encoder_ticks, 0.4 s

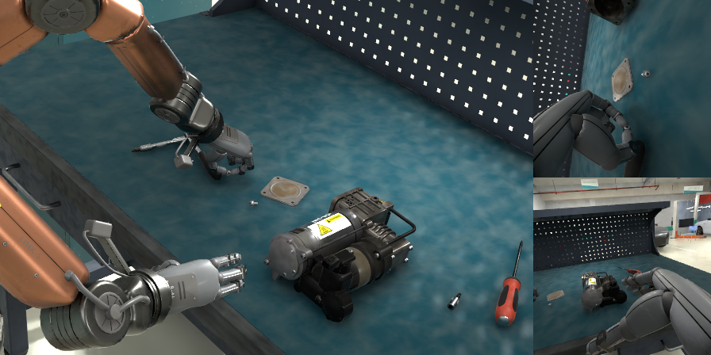R joints 2 27 -12 115 -89 -51 96, 503 -84 177, -4 86 -51, 97 15 18, 81, tips 13 -10 103, 18 89 104, 3 90 105, -11 90 102. L joints -27 50 -62 112 -33 -11 30, 504 379 22, -8 34 -94, -97 -22 0, 2, tips 14 -26 90, 16 -45 92, 6 -37 59, -8 -35 52. Torso joints 25. Camera 592 -946 874, -1 84 -54, 99 8 9
2072,2355,1917,3356,1036,1467,3144,81,13,-10,103,18,89,104,3,90,105,-11,90,102,1743,2622,1347,3327,1676,1920,2395,2,14,-26,90,16,-45,92,6,-37,59,-8,-35,52,25

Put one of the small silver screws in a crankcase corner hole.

2072,2355,1917,3357,1036,1467,3144,81,13,-10,103,18,89,104,3,90,105,-11,90,102,1728,2615,1341,3325,1647,1915,2363,0,14,-28,90,16,-44,91,6,-37,59,-8,-35,52,25
